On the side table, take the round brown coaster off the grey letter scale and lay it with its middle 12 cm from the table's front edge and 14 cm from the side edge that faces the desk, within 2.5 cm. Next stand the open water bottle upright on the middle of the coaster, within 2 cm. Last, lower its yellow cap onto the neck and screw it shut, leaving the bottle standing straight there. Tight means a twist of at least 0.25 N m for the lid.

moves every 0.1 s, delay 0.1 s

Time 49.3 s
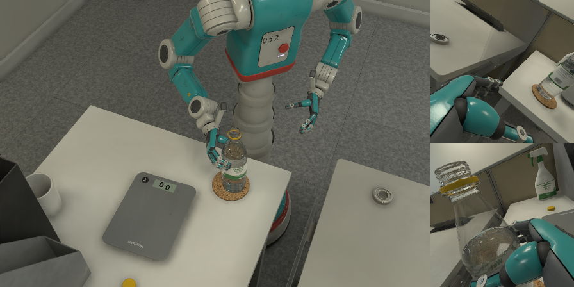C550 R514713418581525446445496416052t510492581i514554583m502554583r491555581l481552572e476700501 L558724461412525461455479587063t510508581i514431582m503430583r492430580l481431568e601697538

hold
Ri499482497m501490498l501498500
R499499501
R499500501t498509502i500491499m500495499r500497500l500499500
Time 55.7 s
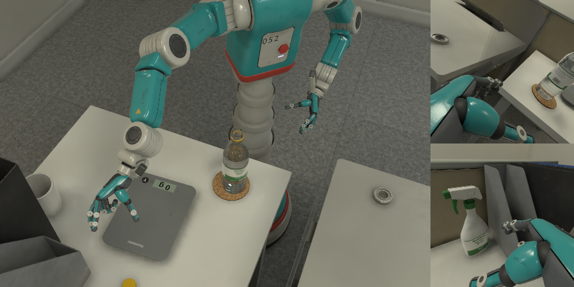C550 R457683356519564426403500476063t510492581i516570582m504570583r493527544l486525541e477646437 L558724461412525461455479587063t510508581i514431582m503430583r492430580l481431568e601697538

R500517503l500500499e497520500 L501517501e499519499
R500522503e497523500 L501521501e499522499
R501526502l500500499e498526499 L500526501e499523498
R501525502e498525498 L500526501e500522497
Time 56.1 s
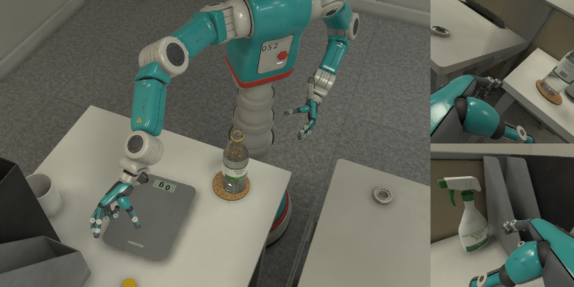C550 R456690356519565426403500476063t510492581i516570582m504570583r493527544l486525540e476653438 L558731461412525461455479587063t510508581i514431582m503430583r492430580l481431568e600704538

R501522502e498523499 L500523501e500521498
R501520502e498522499 L501521501e500521499
R501520502e499522499 L501521501e500521499
R501519502e498521499 L500520501e500521499
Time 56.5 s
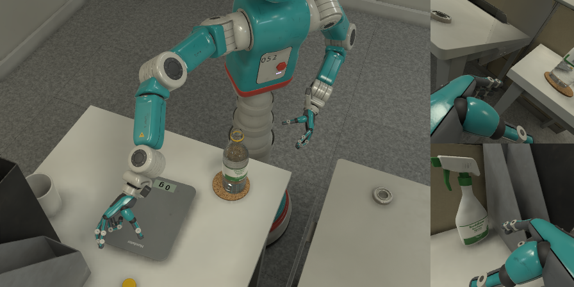C550 R457700356519564426403500476063t510492581i516570582m504570583r493527544l486525540e474663438 L558741461412525461455479587063t510508581i514431582m503430583r492430580l481431568e600713538

R501518502e498521499 L500518501e500521500
R501520502e498523499 L500521501e500522499
R501521503e498523499 L501521502e500522499
R501521502e498523499 L501522501e500522499
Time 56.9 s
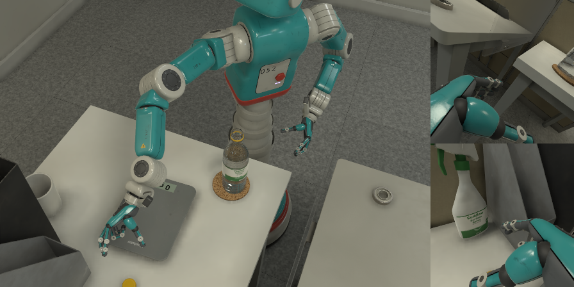C550 R457709356519564426403500476063t510492581i516570582m504570583r493527544l486525540e473672438 L558750461412525461455479587063t510508581i514431582m503430583r492430580l481431568e600722538

R500521502e499523499 L500522501e500522498
R500520502e498523499 L500521501e500522498
R501520502e498523499 L500521501e500522499
R501520502e498523499 L501521501e500522499
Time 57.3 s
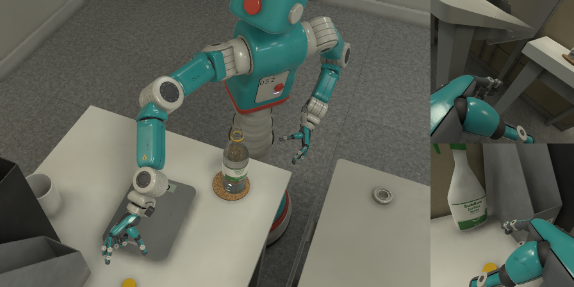C550 R456719356519564426403500476063t510492581i516570582m504570583r493527544l486525540e472682438 L558759461412525461455479587063t510508581i514431582m503430583r492430580l481431568e600731537

R500521502e498524499 L501522501e500522499
R501521502e498524499 L500522501e500522499
R501518502e497523500 L500520501e499521499
R501513502e497520501 L500515501e499519501
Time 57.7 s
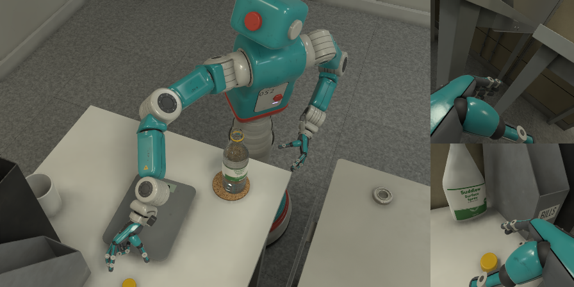C550 R457728356519564426403500476063t510492581i516570582m504570583r493527544l486525540e470691438 L558769461412525461455479587063t510508581i514431582m503430583r492430580l481431568e600740537

R500507503e498515501 L501508501e499514501
L501503501
hold
hold
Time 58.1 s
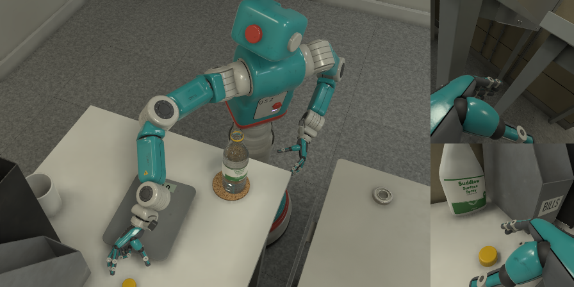C550 R457732356519564426403500476063t510492581i516570582m504570583r493527544l486525540e469697439 L558773461412525461455479587063t510508581i514431582m503430583r492430580l481431568e599745538

hold
R500501500t500501501i500498501m500499500
R498507495t500509501i500489501m500489500
R496514490t500508501
